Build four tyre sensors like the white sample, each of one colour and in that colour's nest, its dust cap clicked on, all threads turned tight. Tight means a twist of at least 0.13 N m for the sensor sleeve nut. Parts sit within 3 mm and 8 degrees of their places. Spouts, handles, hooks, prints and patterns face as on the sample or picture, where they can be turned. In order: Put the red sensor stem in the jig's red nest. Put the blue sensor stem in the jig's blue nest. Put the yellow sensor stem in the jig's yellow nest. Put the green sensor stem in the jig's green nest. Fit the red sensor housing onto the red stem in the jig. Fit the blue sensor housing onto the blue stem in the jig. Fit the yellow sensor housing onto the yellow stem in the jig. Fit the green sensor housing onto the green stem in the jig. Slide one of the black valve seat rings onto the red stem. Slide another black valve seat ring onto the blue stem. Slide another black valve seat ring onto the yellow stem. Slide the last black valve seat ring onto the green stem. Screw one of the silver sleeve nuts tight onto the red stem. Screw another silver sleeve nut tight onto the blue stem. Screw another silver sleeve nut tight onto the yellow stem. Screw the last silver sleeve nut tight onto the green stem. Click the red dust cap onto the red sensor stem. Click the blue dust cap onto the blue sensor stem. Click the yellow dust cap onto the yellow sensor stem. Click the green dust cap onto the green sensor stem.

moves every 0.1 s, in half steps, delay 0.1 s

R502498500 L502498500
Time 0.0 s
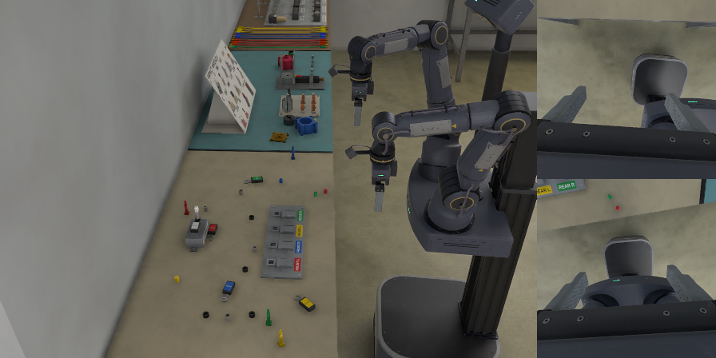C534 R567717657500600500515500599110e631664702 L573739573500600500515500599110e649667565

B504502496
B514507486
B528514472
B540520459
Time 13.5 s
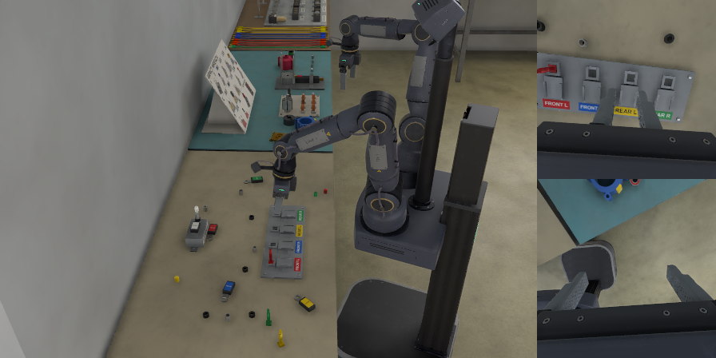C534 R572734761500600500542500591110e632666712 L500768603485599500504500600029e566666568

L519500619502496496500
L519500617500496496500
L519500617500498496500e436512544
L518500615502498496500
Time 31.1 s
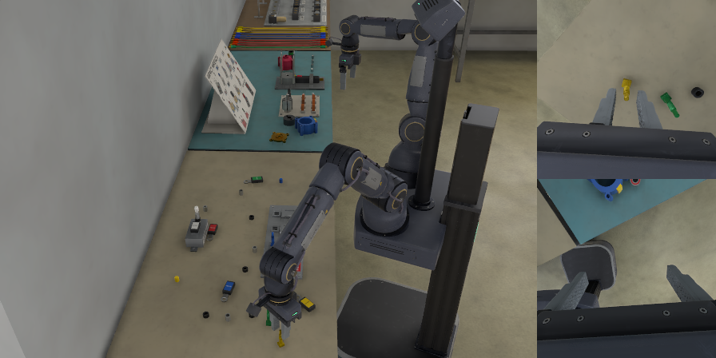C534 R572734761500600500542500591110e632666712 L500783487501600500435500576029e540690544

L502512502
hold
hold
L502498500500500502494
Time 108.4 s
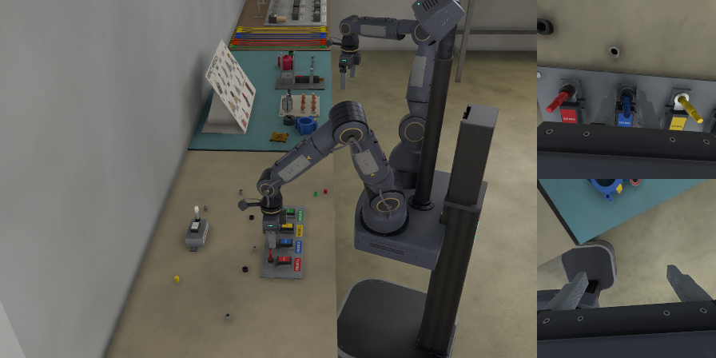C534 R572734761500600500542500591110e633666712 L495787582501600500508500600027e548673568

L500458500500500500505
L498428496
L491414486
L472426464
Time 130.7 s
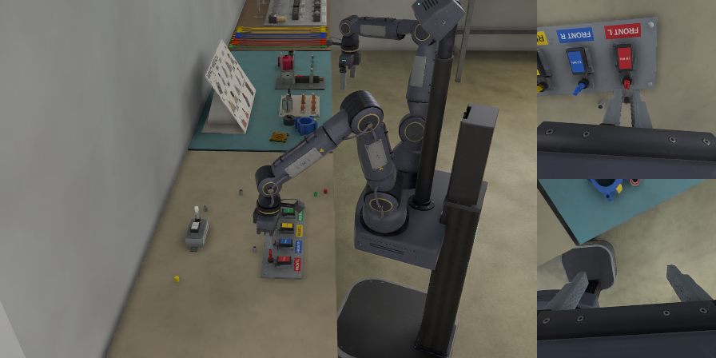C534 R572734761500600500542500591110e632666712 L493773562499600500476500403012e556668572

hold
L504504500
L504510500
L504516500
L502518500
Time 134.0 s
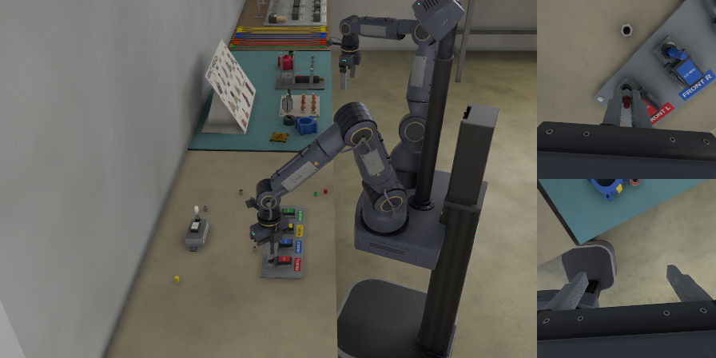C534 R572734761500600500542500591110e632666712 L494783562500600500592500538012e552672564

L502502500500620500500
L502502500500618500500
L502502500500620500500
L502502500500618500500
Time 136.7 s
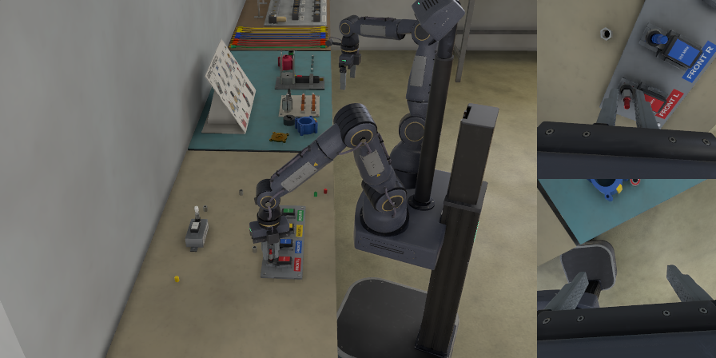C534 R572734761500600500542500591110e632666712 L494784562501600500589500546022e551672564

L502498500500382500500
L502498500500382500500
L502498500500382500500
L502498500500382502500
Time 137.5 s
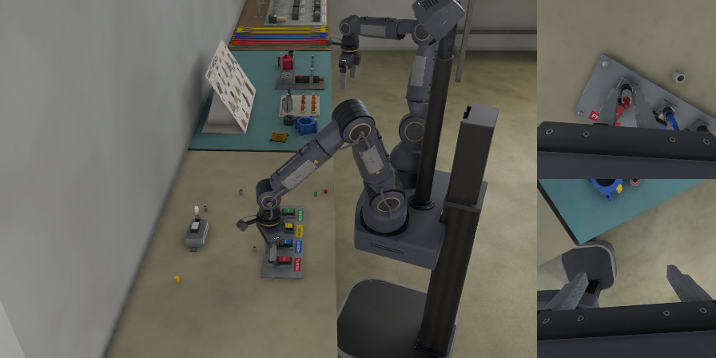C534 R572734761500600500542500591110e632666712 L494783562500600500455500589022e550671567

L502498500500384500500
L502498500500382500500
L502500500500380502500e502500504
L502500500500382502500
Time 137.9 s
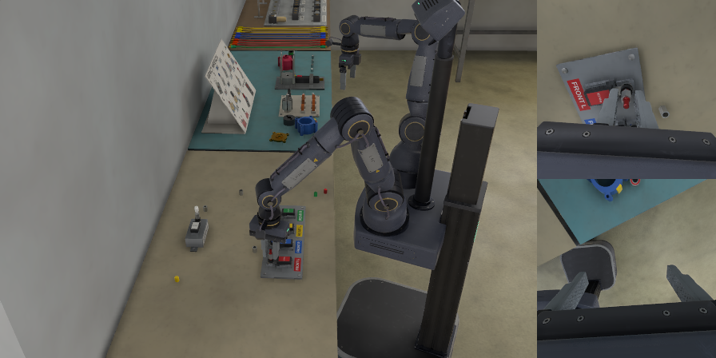C534 R572734761500600500542500591110e632666712 L494783562500600500401500515022e550671570

L502498498500384500500
L502498500500388500495
L502498500500402500500
L502498500500428500500
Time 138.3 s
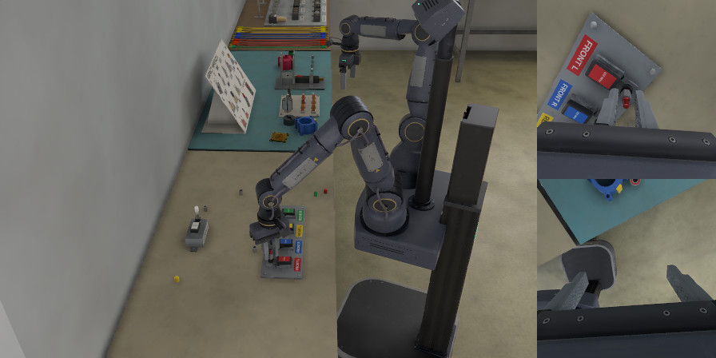C534 R572734761500600500542500591110e632666712 L494783562500600500421500439022e550670572

L502498500500464500500
hold
hold
L502498498500502502491
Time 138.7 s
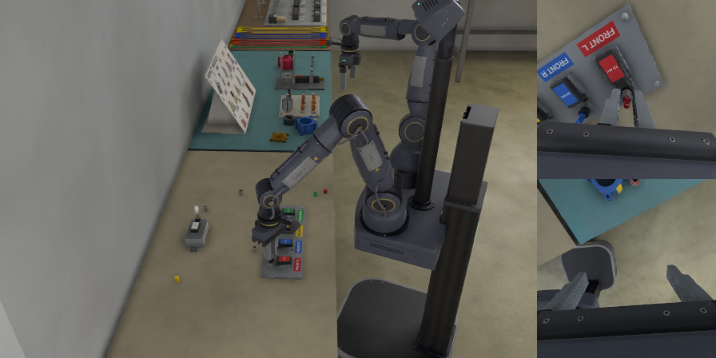C534 R572734761500600500542500591110e633666712 L494783562500600500438500422017e549670572

hold
L502500500500500500500
hold
L500500500500522500500
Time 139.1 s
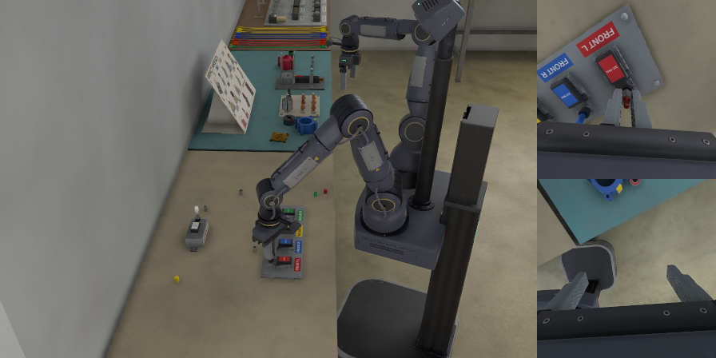C534 R572734761500600500542500591110e632666712 L494783562500600500437500422012e550670572

L502500500500560500500
L502500500500592500500
L502500500500606500500
L502500500500614500500
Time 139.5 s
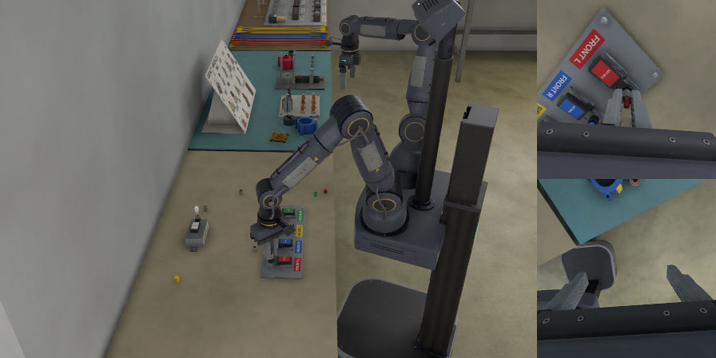C534 R572734761500600500542500591110e632666712 L494783562500600500409500458012e550670570

L502500500502618500500
L502500500502620500500
L502502500500616500500
L502502500500616500500
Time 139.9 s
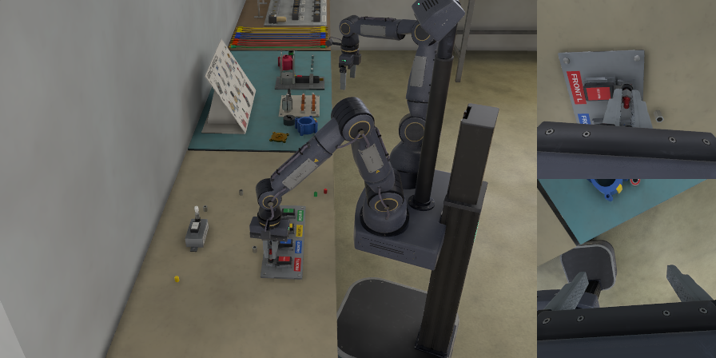C534 R572734761500600500542500591110e632666712 L494783562500600500408500539012e550671568

L502502500500620500500
L502502500500618500500
L502502500500616500500
L502502500500620500500
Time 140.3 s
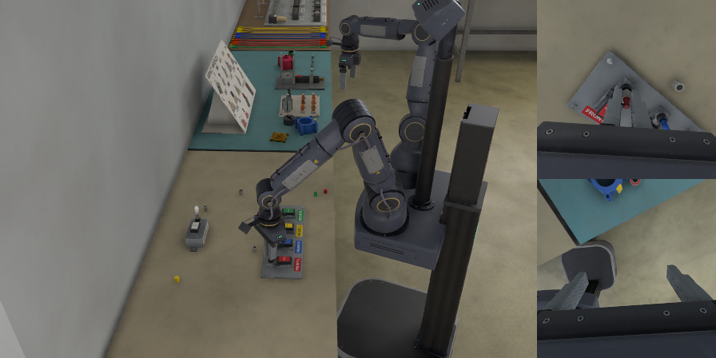C534 R572734761500600500542500591110e632666712 L494783562500600500468500595012e551671567

L502502498500618500500
L504502498500618500500
L502504498500618500500
L502504498500616500500
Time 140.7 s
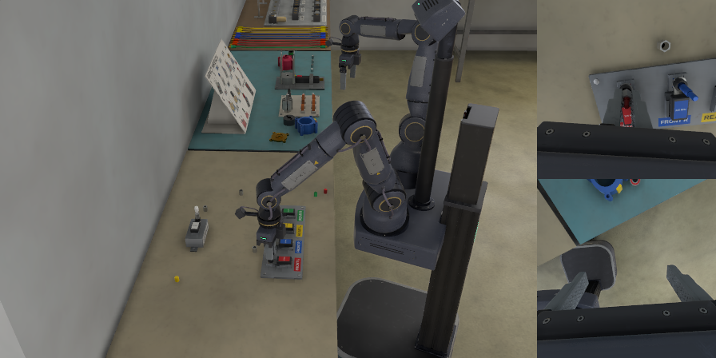C534 R572734761500600500542500591110e632666712 L494783562500600500540500592012e551672565

L502504498500618500500
L502504498498620500500
L502504498498618500500
L502504498500616500500
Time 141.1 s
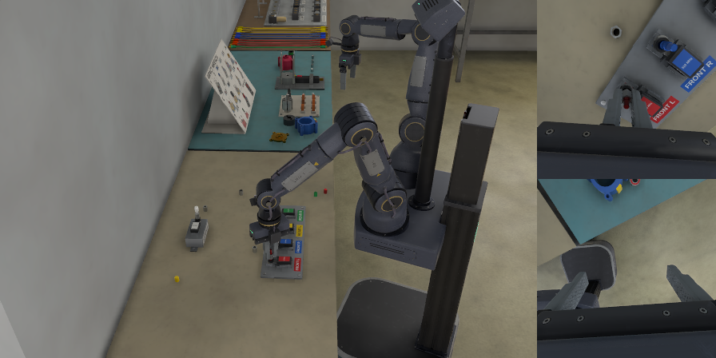C534 R572734761500600500542500591110e632666712 L494783562500600500598500522012e552672563

L502504498500616500500
L502504498500616500500
L502504498500616500500
L502504498500614500500
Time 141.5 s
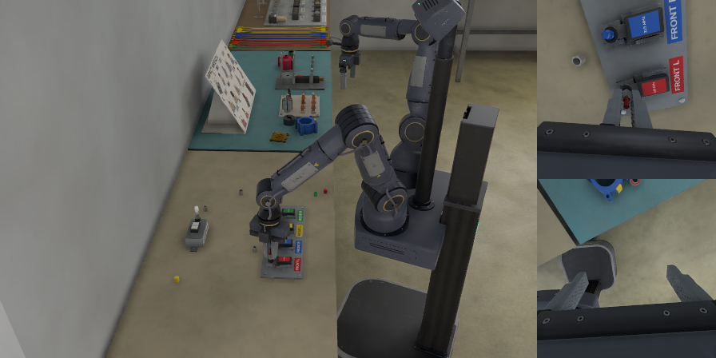C534 R572734761500600500542500591110e632666712 L494783562500600500587500451012e552673562

L502504498500606502500e503506484
L502504498500582502500
L502504498500542500500
hold
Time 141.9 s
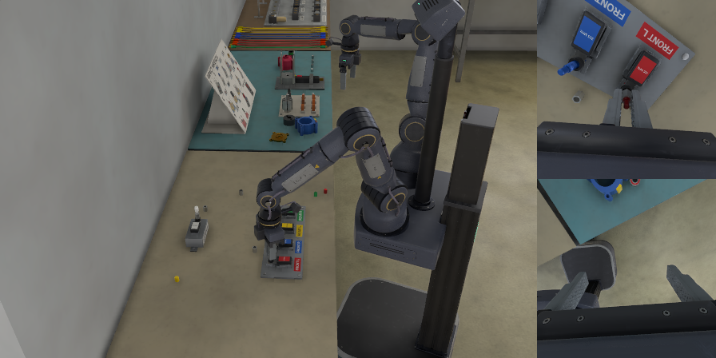C534 R572734761500600500542500591110e632666712 L494783562500600500533500406012e553673560

hold
L502504498500500500510
hold
hold
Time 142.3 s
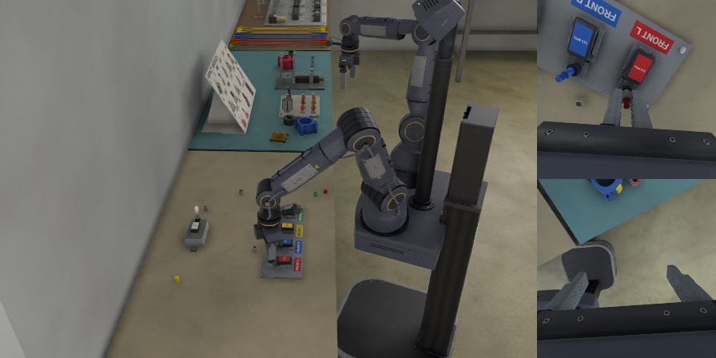C534 R572734761500600500542500591110e632666712 L494783562500600500527500404012e553674560

hold
hold
hold
L502498500500494502500
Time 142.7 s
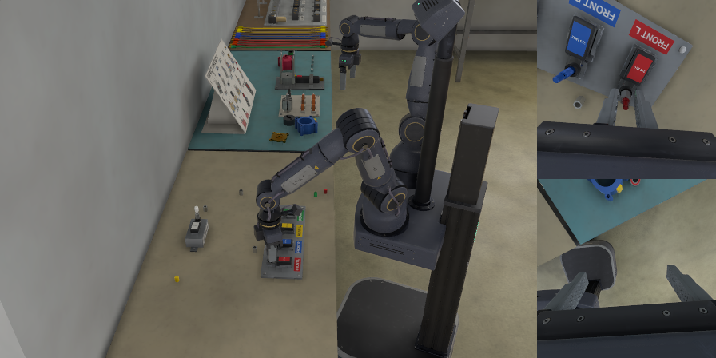C534 R572734761500600500542500591110e632666712 L494784562500600500528500404022e553674559

L502498500500464500500
L502498500500430500500
L502498500500402500500
L502498500500392500500
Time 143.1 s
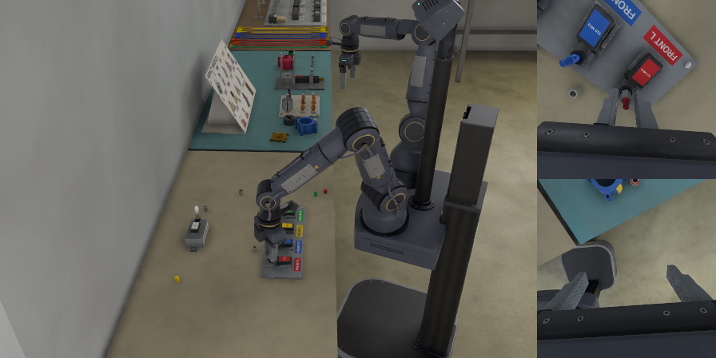C534 R572734761500600500542500591110e632666712 L494784562500600500557500418022e552673560

L502498500500386500500
L502498500500382500500
L502498500500382500500
L502498500500382500500
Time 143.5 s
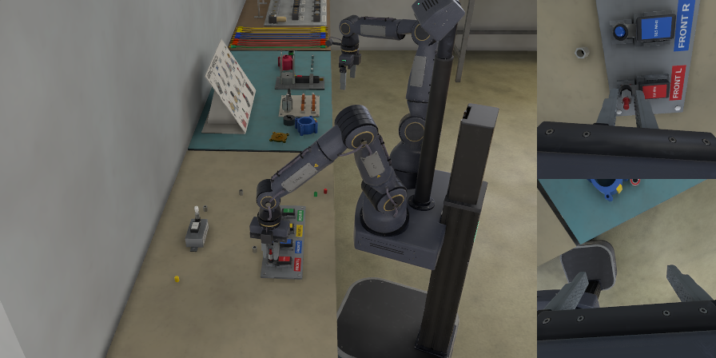C534 R572734761500600500542500591110e632666712 L494784562500600500600500496022e552673562

L502498500500382500500
L502498498500384500500
L502498498500382500500
L502498500500380500500
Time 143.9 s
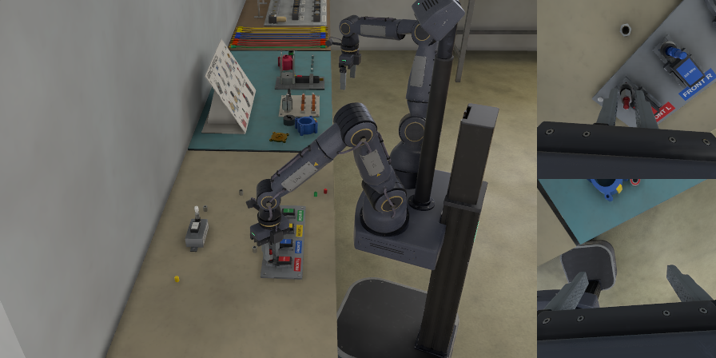C534 R572734761500600500542500591110e632666712 L494784562500600500576500565022e551672564

L502498500500384500500
L502498500500384500500
L502498500500382500500
L502498500500382500500
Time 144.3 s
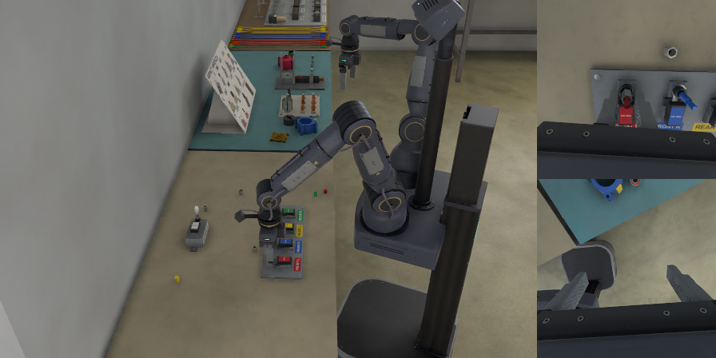C534 R572734761500600500542500591110e632666712 L494784562500600500504500600022e551672566

L502498500500382500500
L502498500500380500500
L502500500500384500500
L502500500500384500500
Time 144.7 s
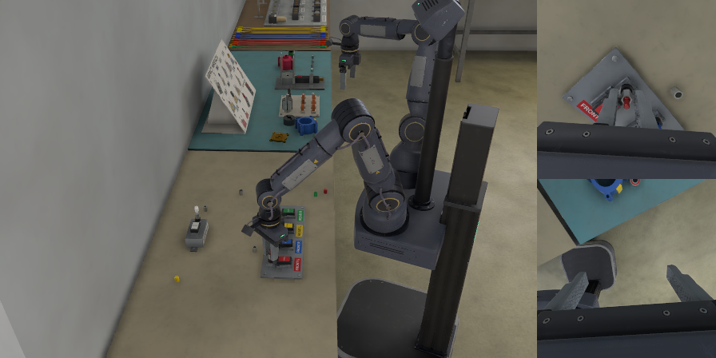C534 R572734761500600500542500591110e632666712 L494783562500600500422500562022e550671568

L502498500500380500500
L502498498500382500500
L502498498500382502500e500498504
L502498500500386502495
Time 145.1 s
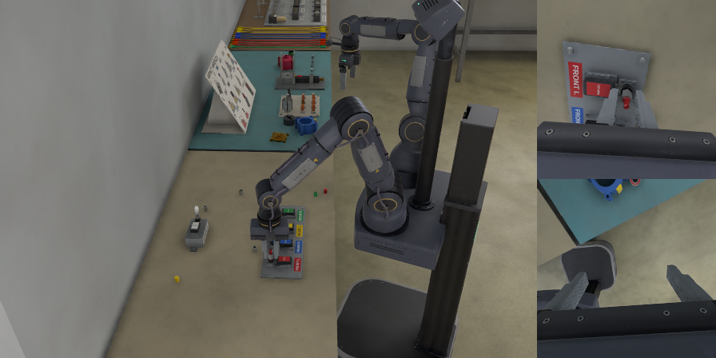C534 R572734761500600500542500591110e632666712 L494783562500600500401500484022e550671570

L502498500500392500500
L502498500500410500500
L502500500500446500500
hold
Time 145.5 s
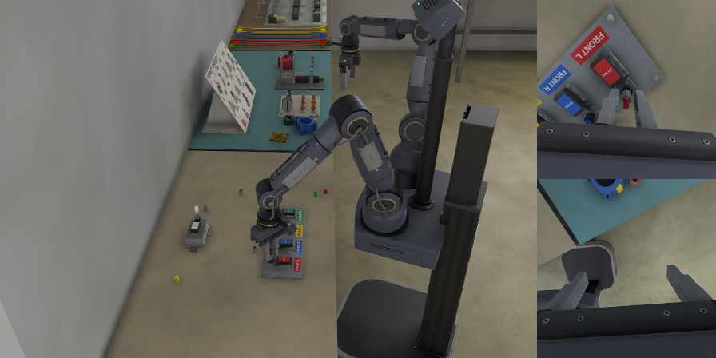C534 R572734761500600500542500591110e632666712 L494783562500600500430500429017e549670572

L502498500500496500500
L500498500500500500492
hold
hold
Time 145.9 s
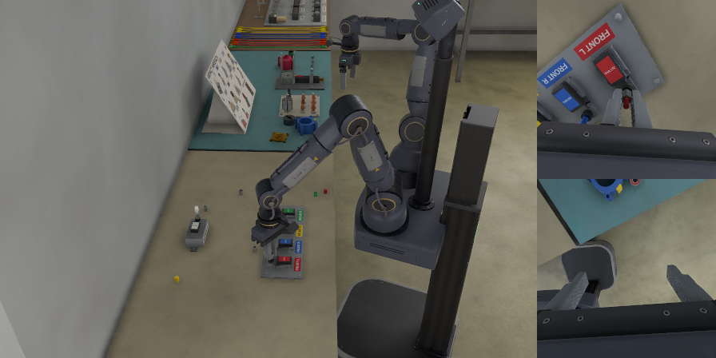C534 R572734761500600500542500591110e632666712 L494783562500600500431500428012e549670572

hold
L502500498500506502497
L502500498500534502497
L502500498500568500497
L502500500500596500497
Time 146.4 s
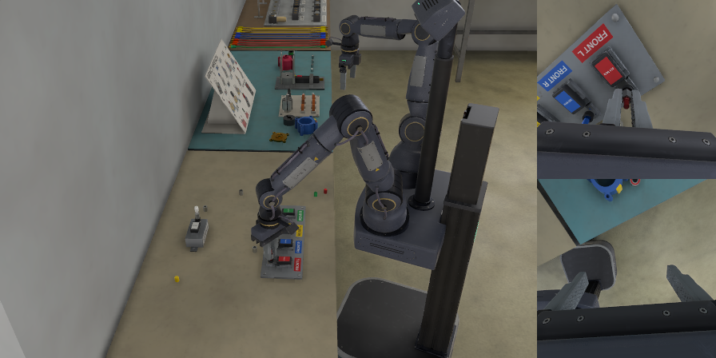C534 R572734761500600500542500591110e632666712 L494783562500600500425500434012e549670571

L502500500500612500497
L502500500500618500505
L502500500500620500500
L502500500500616500500
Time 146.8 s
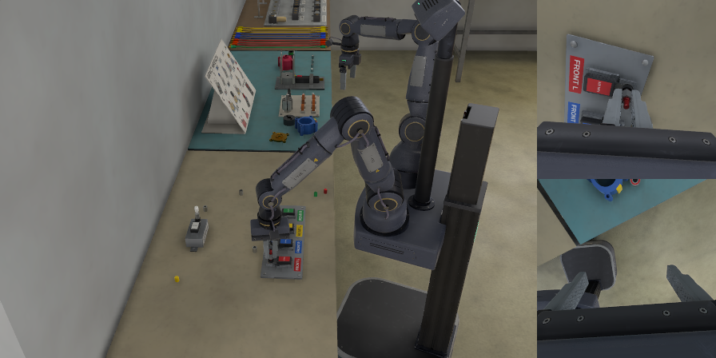C534 R572734761500600500542500591110e632666712 L494783562500600500400500503012e550671569

L502502500500618500500
L502502500500616500500
L502502500500618500500
L502502500500618500500
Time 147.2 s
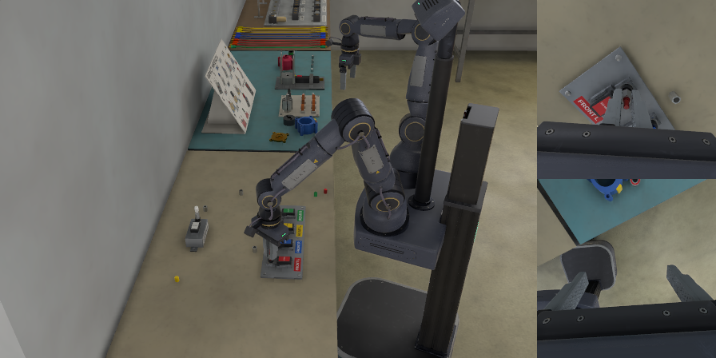C534 R572734761500600500542500591110e632666712 L494783562500600500435500576012e550671568

L502502500500618500500
L502502500500618500500
L502502498500616500500
L502502498500616500500
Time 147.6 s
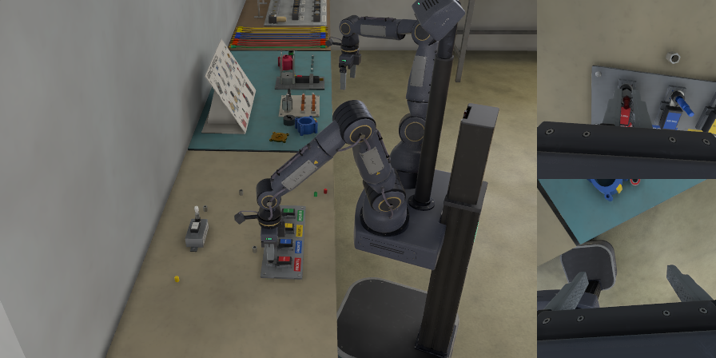C534 R572734761500600500542500591110e632666712 L494783562500600500514500599012e551672566

L502504498500616500500
L502504498500620500500
L502504498500618500500
L502504498500616500500
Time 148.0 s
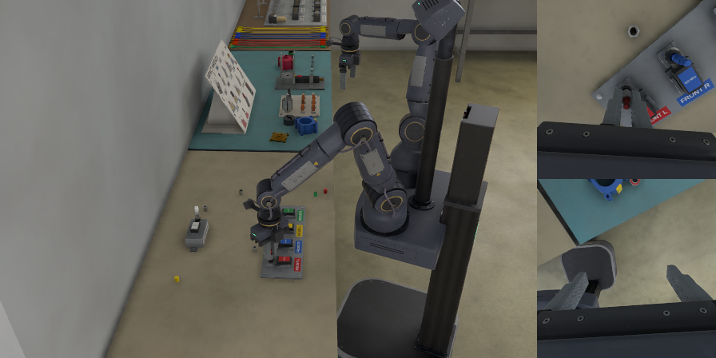C534 R572734761500600500542500591110e632666712 L494784562500600500583500556012e551672564

L502504498498618500500
L502504498498616500500
L502504498500618500500
L502504498500618500500
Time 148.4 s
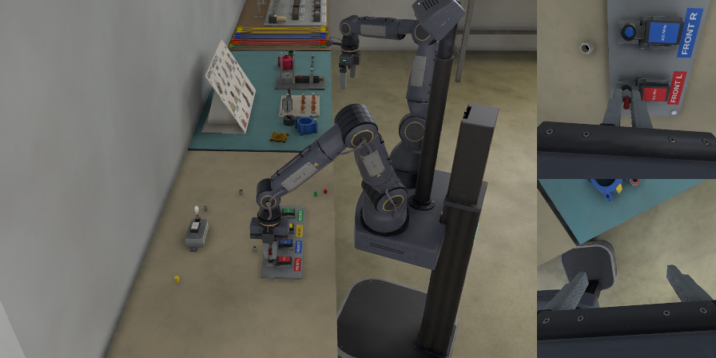C534 R572734761500600500542500591110e632666712 L494784562500600500594500467012e552673562

L502504498500616500500
L502504498500606500500
L502504498500590500500e503506486
L502504498500554500500
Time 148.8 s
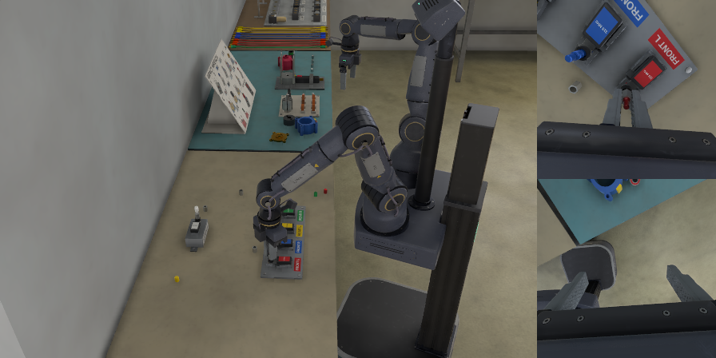C534 R572734761500600500542500591110e632666712 L494784562500600500550500413012e552673561

L502504498500520500500
hold
hold
L502504498500500500510
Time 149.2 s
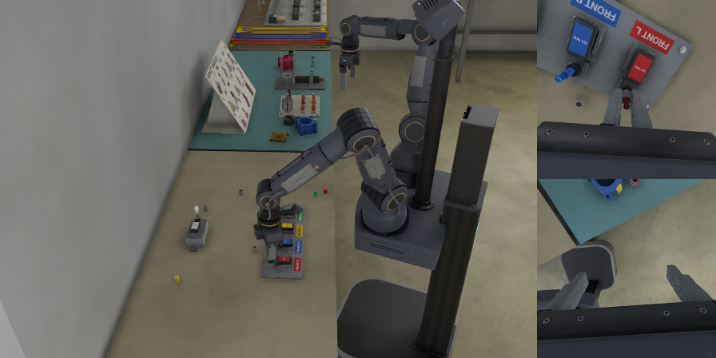C534 R572734761500600500542500591110e632666712 L494784562500600500527500404012e553674559

hold
hold
hold
L502498500500492502500
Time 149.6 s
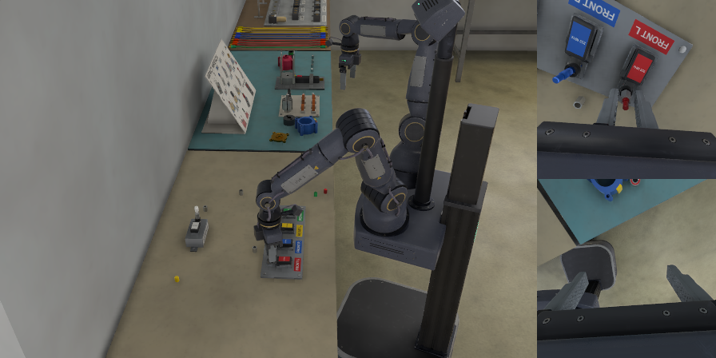C534 R572734761500600500542500591110e632666712 L494784562500600500527500404022e552674559

L502498500500464502500
L502498500500430500500
L502498500500404500500
L502498500500388500500
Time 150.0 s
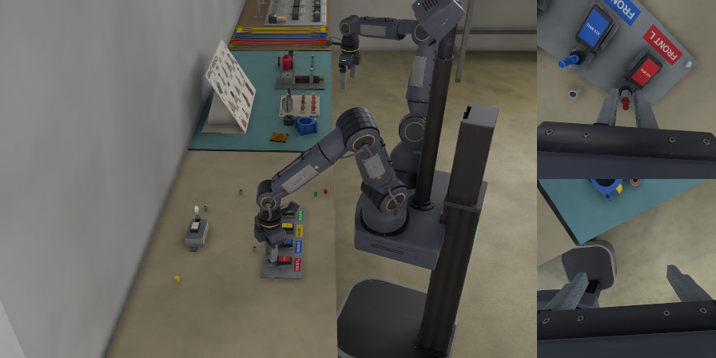C534 R572734761500600500542500591110e632666712 L494784562500600500557500418022e552673560

L502498500500384500500
L502498500500384500500
L502498500500384500500
L502498500500380500500
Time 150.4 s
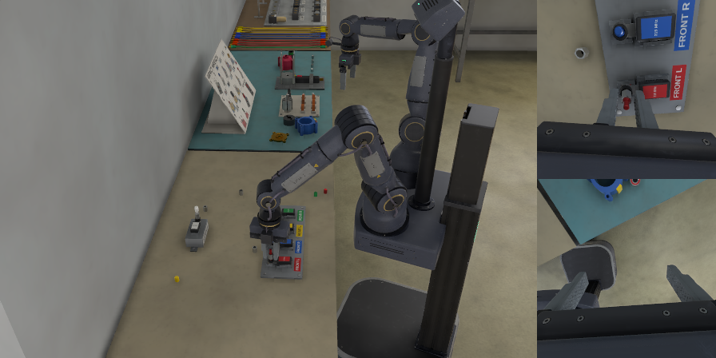C534 R572734761500600500542500591110e632666712 L494784562500600500599500485022e552673562

L502498500500380500500
L502498500500382500500
L502498500500382500500
L502498498500382500500
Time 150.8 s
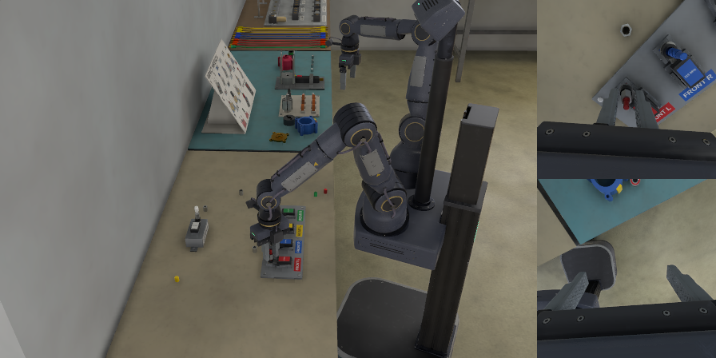C534 R572734761500600500542500591110e632666712 L494784562500600500576500565022e551672564

L502498498500384500500
L502498500500384500500
L502498500500384500500
L502498500500382500500
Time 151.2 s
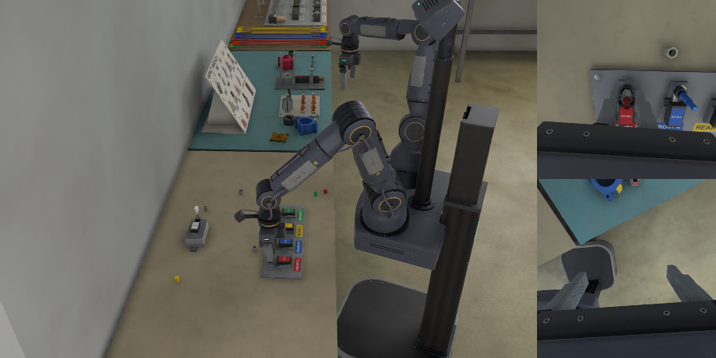C534 R572734761500600500542500591110e632666712 L494784562501600500493500600022e551672566

L502500500500382502500
L502500500500380502500
L502498500500382500500
L502498500502382500500
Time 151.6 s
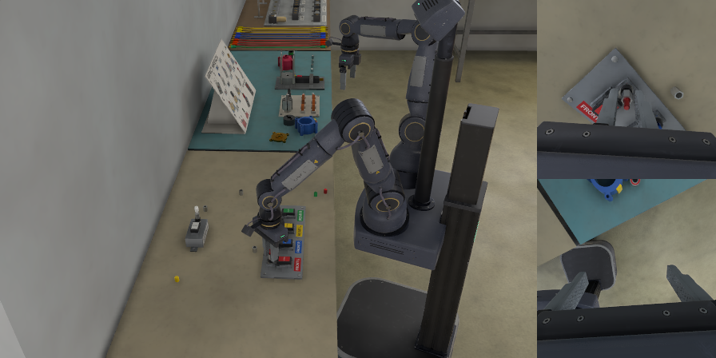C534 R572734761500600500542500591110e632666712 L494784562500600500428500570022e550671568

L502498500502382500500
L502498500500382500500e500498504
L502498500500384500500
L502498498500384500495
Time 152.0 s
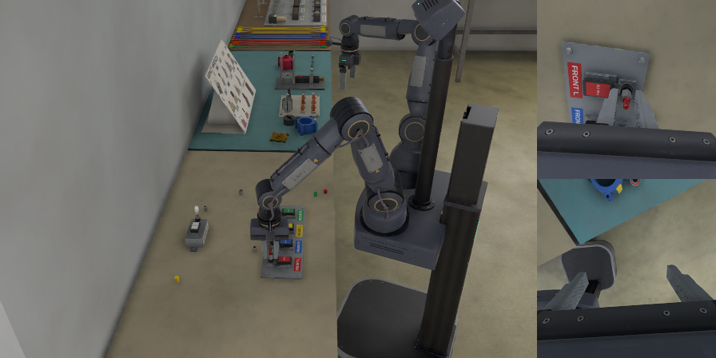C534 R572734761500600500542500591110e632666712 L494784562500600500401500483022e550671570

L502498500500392500500
L502498500500412500500
L502500500500446500500
hold
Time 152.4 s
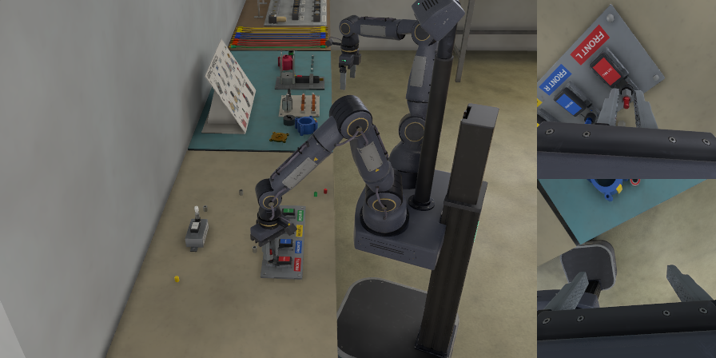C534 R572734761500600500542500591110e632666712 L494783562500600500428500431017e549670571

hold
L502498498500502502490
hold
L502498500500500500500
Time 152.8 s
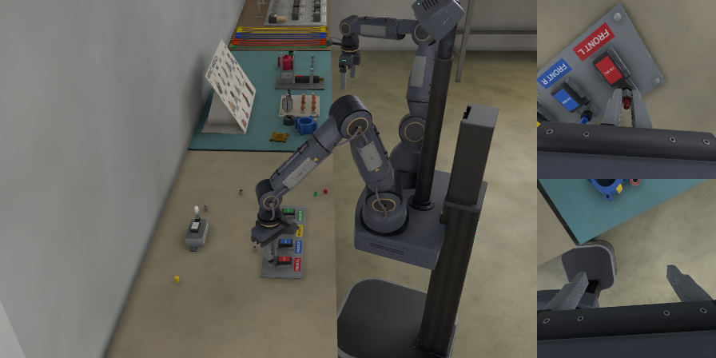C534 R572734761500600500542500591110e633666712 L494784562500600500431500428012e549670572

hold
L502498500500506500500
L502498500500536500500
L502500500500568500500
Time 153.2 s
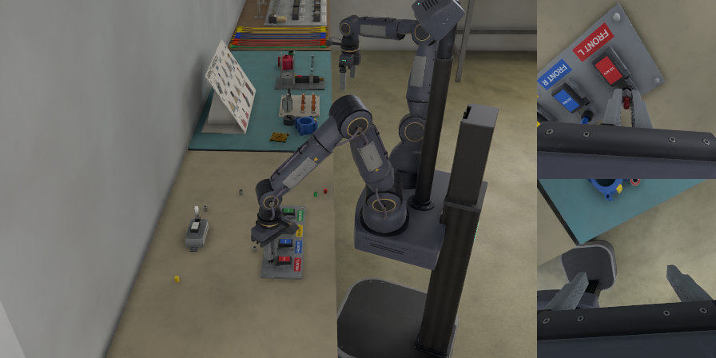C534 R572734761500600500542500591110e633666712 L494784562500600500428500431012e549670572

L502500500500594500500
L502500500500610500500
L502500500500616500500
L502500500500616500500
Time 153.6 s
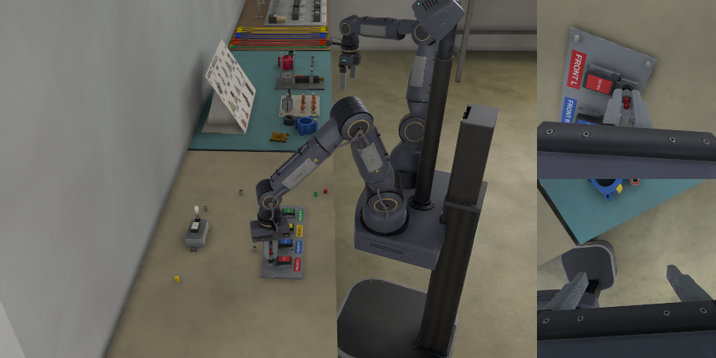C534 R572734761500600500542500591110e633666712 L494784562500600500400500502012e550671569

L502500498500618500500
L502500498500620500500
L502500498500618500500
L502500500500620500500
